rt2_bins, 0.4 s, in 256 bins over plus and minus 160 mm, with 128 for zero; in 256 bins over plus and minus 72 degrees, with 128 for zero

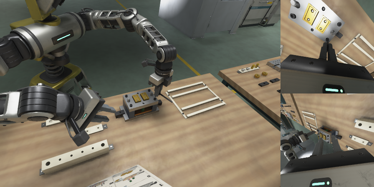R 499 -212 237, 30 64 -71, -29 -64 -71, 28. L 580 61 146, 0 0 -100, 29 96 0, 5. Base. Camera 696 -438 627, -27 66 -70, 89 45 8

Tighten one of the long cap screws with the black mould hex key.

0 128 128 128 128 128 128 191 128 128 117 128 128 124 255 128 128 128
